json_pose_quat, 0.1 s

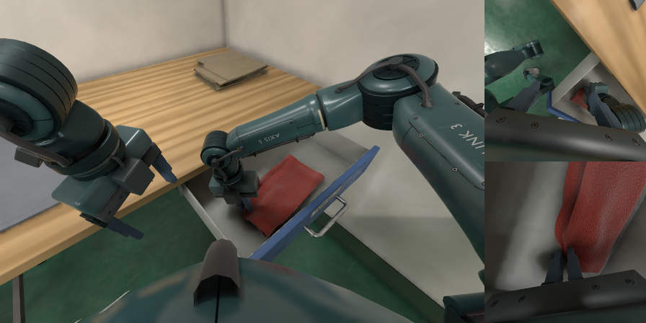R 392 -41 711, -8 -28 -96, -26 -92 29, 9. L 297 123 903, 11 -16 -98, 89 -42 17, 90. Base. Head -5 46. Camera 109 -7 1183, 69 -6 -72, -9 -100 0
{"right": {"position": [0.392, -0.041, 0.711], "rotation": [0.143, 0.980, -0.135, -0.019], "gripper": 0.009}, "left": {"position": [0.297, 0.123, 0.903], "rotation": [0.099, 0.842, 0.530, 0.004], "gripper": 0.090}, "base": [0.000, 0.000, 0.000], "head": [-0.087, 0.804]}

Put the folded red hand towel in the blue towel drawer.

{"right": {"position": [0.391, -0.045, 0.711]}, "head": [-0.088, 0.805]}
